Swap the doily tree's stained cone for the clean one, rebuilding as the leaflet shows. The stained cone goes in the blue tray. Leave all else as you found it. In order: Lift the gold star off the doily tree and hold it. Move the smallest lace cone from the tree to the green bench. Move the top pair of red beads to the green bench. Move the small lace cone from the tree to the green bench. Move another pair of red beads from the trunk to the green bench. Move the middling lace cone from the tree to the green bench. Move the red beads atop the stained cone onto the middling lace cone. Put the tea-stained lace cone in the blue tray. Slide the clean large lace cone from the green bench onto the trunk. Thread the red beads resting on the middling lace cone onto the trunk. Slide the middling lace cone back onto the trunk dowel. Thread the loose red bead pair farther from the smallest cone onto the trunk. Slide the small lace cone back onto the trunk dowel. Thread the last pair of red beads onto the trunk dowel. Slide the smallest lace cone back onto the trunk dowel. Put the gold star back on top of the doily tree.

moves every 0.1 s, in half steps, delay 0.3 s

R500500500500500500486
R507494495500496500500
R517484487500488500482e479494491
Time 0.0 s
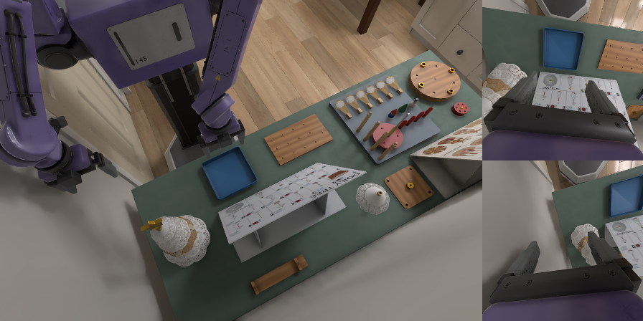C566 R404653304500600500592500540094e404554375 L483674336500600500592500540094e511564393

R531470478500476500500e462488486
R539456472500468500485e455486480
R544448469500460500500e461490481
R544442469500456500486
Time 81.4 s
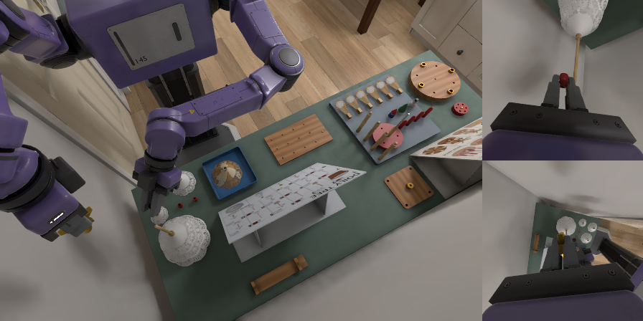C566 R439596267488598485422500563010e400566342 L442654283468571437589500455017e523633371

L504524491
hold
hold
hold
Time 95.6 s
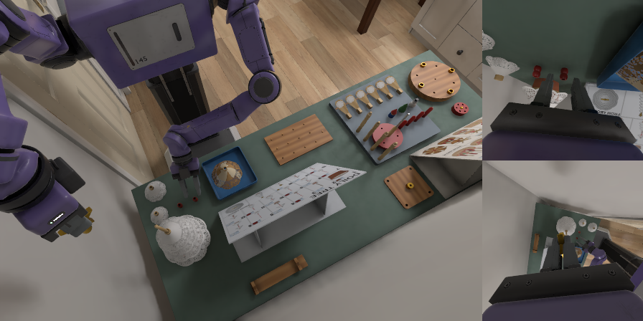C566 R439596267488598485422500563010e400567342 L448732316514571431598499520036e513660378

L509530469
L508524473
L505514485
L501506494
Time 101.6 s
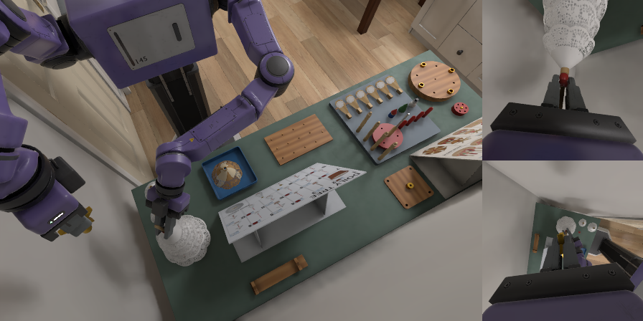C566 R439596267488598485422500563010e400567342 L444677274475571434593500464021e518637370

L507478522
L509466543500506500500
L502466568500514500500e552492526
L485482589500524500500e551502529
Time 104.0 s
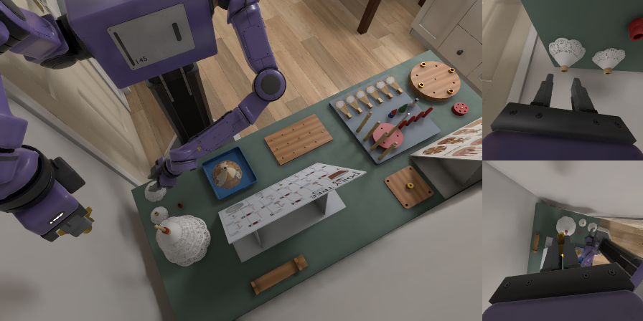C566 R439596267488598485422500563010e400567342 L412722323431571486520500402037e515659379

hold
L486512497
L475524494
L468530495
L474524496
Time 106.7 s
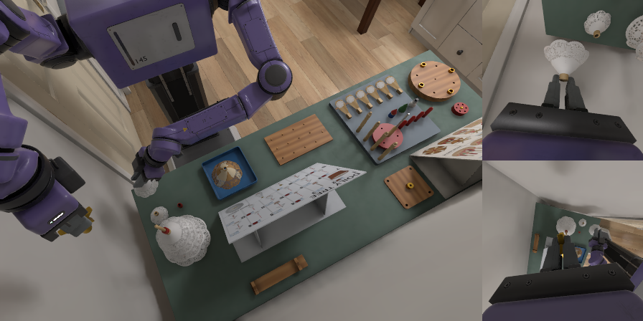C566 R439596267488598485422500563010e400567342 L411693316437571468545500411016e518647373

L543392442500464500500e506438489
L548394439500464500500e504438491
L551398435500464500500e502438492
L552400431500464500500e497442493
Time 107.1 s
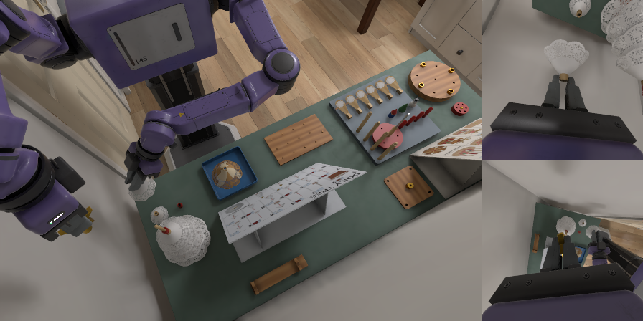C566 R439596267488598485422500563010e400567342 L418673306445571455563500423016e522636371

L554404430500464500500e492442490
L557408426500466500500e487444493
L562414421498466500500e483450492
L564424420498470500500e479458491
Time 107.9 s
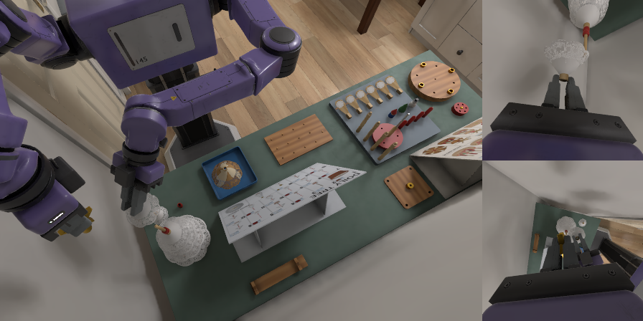C566 R439596267488598485422500562010e400567342 L438640281468571437589500455016e519616368

L505528495e500514498
hold
hold
hold
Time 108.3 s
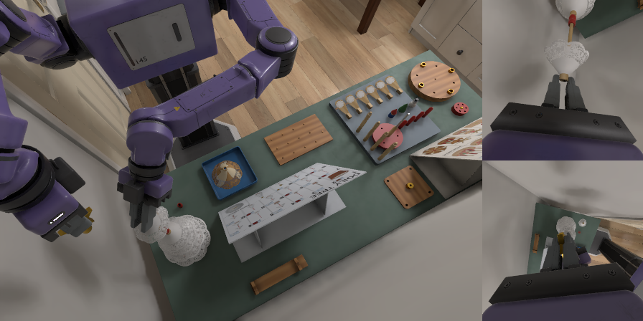C566 R439596267488598485422500563010e400567342 L444642273474571434593500463016e517615368

hold
L500514500
L500530500
L502548500
L500554500
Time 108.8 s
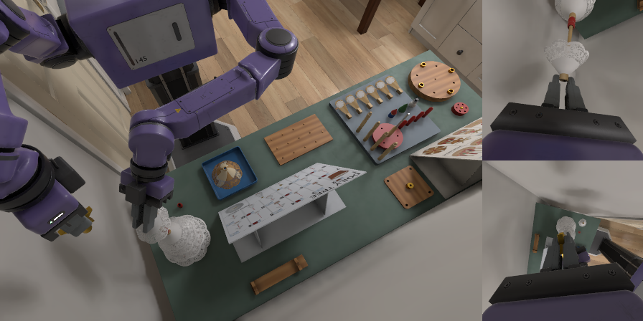C566 R439596267488598485422500563010e400567342 L444643274474571434593500463016e518616368

L500548500e502526500
L500538500
L500528502
L500524502
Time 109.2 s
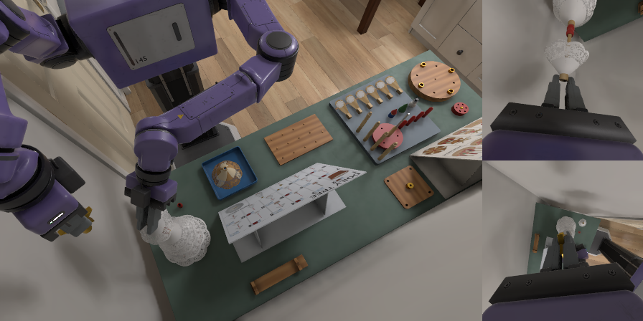C566 R439596267488598485422500563010e400567342 L444650273474571434593500463016e518619368

L500530502
L500540500
L500556500e500530502
L500562500e498536502
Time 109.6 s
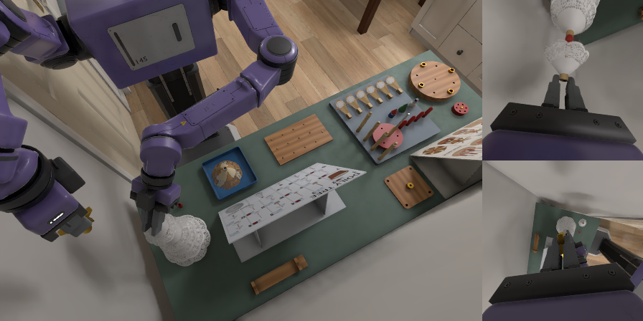C566 R439596267488598485422500562010e400567342 L444656273474571434593500463016e518622368

L500558500
L500542500
L500524502
hold
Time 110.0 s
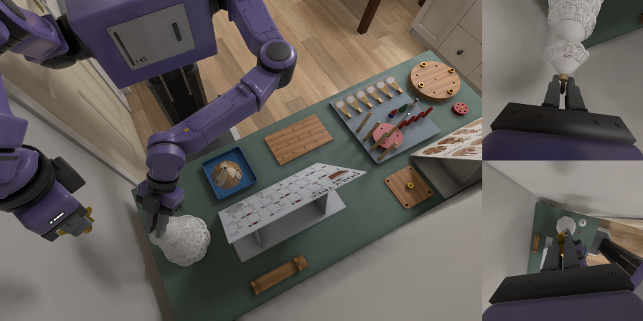C566 R439596267488598485422500563010e400567342 L444665273474571434593500463016e518626368

hold
hold
L500498500500500500521
hold
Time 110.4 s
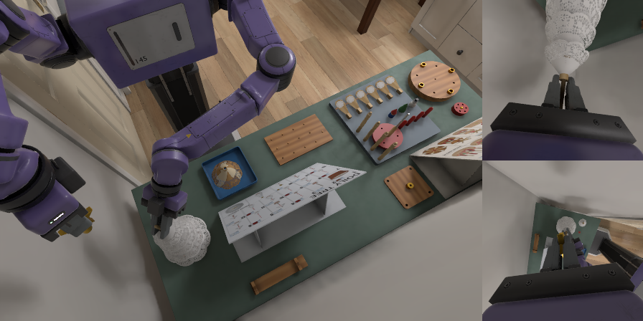C566 R439596267488598485422500563010e400566342 L444671273474571434593500463016e518629368

hold
L500500500
L502498502
L505484515
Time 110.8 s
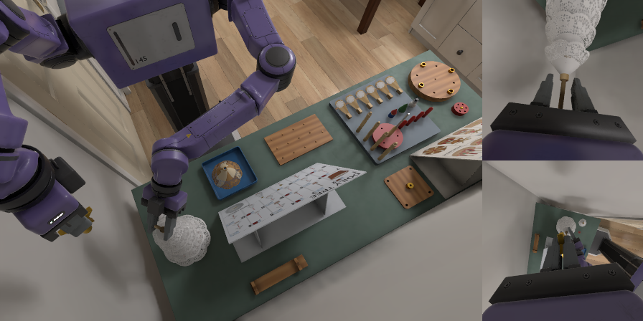C566 R439596267488598485422500563010e400566342 L444671274474571434593500463037e518629368

L510474531
L511482555500496500500e541490519
L508506575500492500500e544506524
L498546585500490500500e534524522
L490578584502486500500e520542519
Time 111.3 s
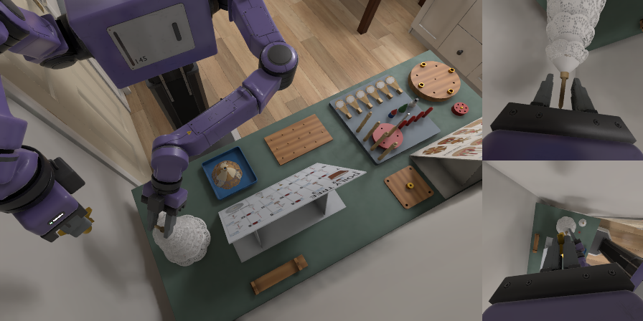C566 R439596267488598485422500563010e400566342 L444668276474571434593500463037e520628369

L483602578502486500500
L480608573500484500500
L479612569500484500500
L479614567500482500500e479570510
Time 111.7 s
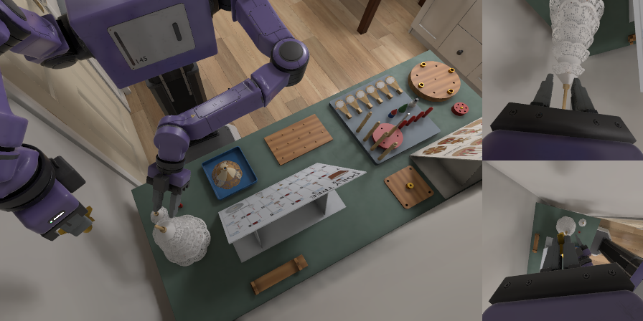C566 R439596268488598485422500562010e400567342 L445672288477570433595500467037e527630373

L480614563500482500500e473576513
L479616559500484500500e468580516
L478618553500484500500e462576516
L478622544500486500500e457572517
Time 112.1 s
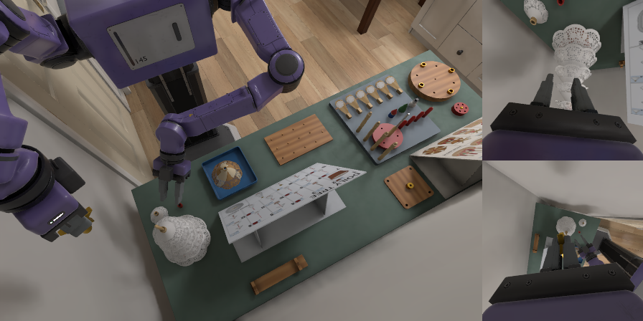C566 R439596267488598485422500563010e400567342 L441693302484571431598500478037e525641375

L481616531500486500500e451562516
L484606515500488500500e452552514
L489582496e458534507
L494558482
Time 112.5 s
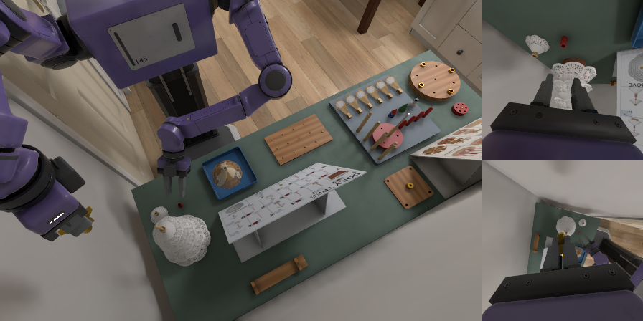C566 R439596267488598485422500562010e400567342 L438714311491571430599500488037e519655377

L498528481
L500512490500500500500
hold
L500500500
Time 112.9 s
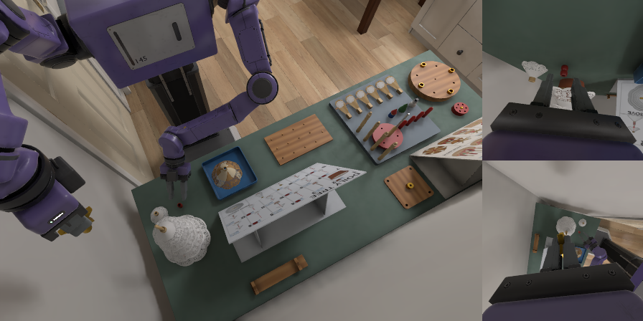C566 R439596267488598485422500563010e400566342 L435730312495571429600500494037e511662379

hold
L500500498
L499512485
L500524473
L499530469
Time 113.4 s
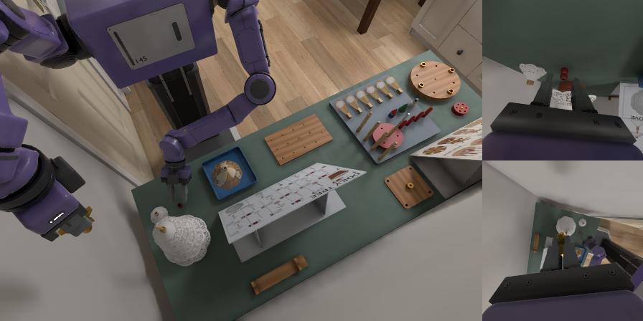C566 R439596267488598485422500563010e400566342 L435732310495570429600500494037e510662379

L499524475
L499514485
hold
hold
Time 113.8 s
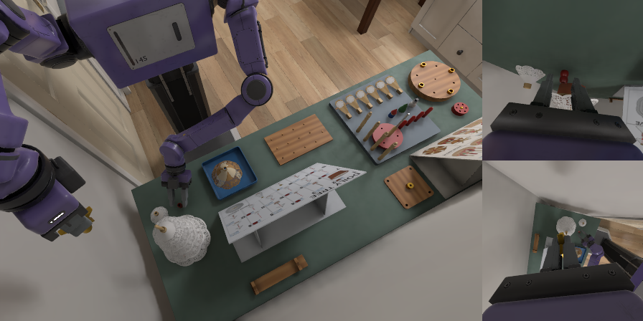C566 R439596267488598485422500563010e400566342 L435735307496571429600500494037e507662378

hold
L502500500500500500464
hold
hold
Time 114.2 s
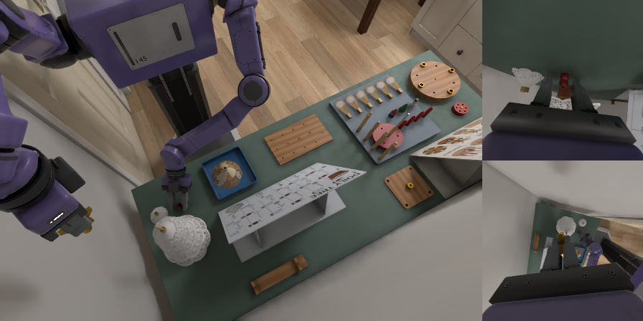C566 R439596267488598485422500563010e400566342 L435737305495571429600500494037e505662378

hold
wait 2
L500480500
L498456500
L498426498500504500500
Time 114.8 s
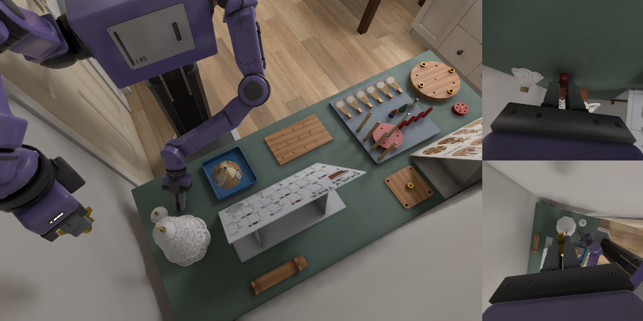C566 R439596267488598485422500563010e400566342 L435737305495571429600500494017e506662378

L501408496500506500500e536466487
L502392492500508500500e540458486
L503382488500510500500e538452486
L504376482500512498500e536442483
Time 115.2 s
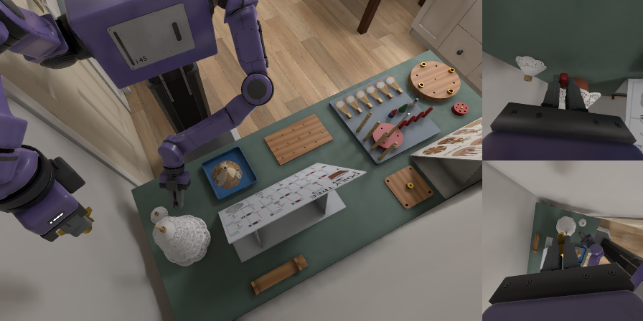C566 R439596267488598485422500563010e400566342 L435731305495571429600500493017e508660377

L505374477500512498500e532440484
L506376473500512500500
L507376469500512500500
L509378467500512500500
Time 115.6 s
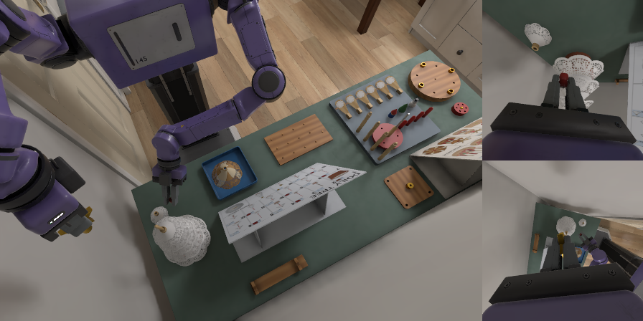C566 R439596267488598485422500563010e400567342 L435711303491571430599500487017e515652374

L510380463500512500500e519436490
L511382459500514500500e516442493
L512384454500514500500e511442494
L513384450500512500500e504442493
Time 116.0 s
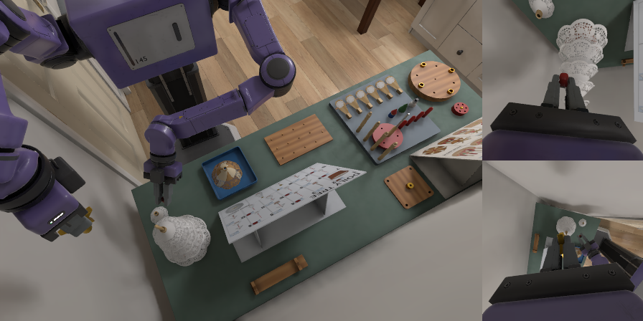C566 R439596267488598485422500563010e400567342 L437686297485571431598500479017e520640371

L516388446500512500500e496446491
L517392440500512500500e493452492
L518400436500510500500e486460491
L520426435500508502500
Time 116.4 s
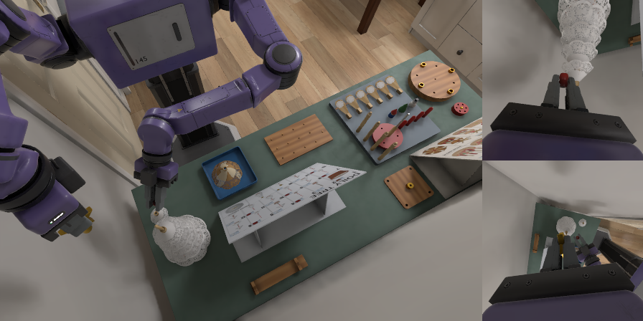C566 R439596267488598485422500563010e400567342 L439666289480571432596500471017e522629370

L519460439500508502500
L513500458
L507522479
L501526496498500500500
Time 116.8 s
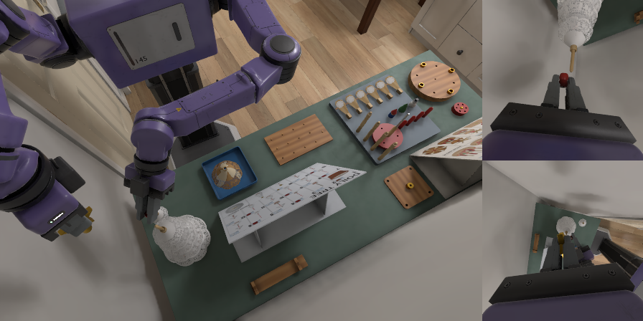C566 R439596267488598485422500563010e400566342 L442650278476571434594500465017e520621368

hold
hold
L500500500
hold
